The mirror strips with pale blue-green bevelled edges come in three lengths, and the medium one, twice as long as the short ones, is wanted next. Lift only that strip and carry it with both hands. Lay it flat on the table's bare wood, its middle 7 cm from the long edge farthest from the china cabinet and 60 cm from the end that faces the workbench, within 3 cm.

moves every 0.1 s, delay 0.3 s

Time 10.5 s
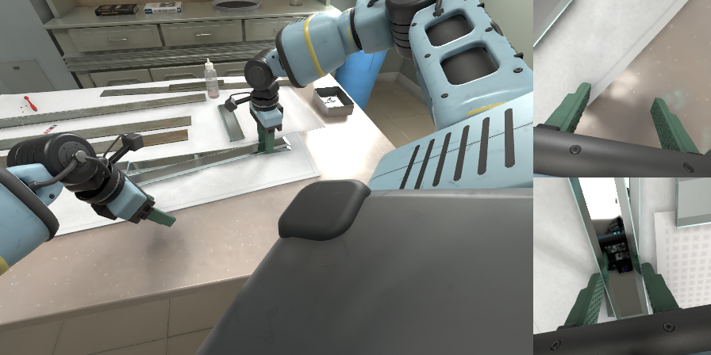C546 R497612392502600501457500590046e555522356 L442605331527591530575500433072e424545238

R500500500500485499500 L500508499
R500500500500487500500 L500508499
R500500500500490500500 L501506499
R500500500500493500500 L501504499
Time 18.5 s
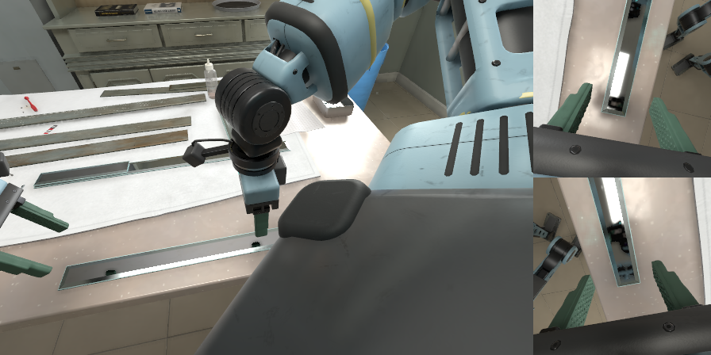C546 R494593318500600500479500598069e555502348 L412590302540591509522500402069e408540222

done
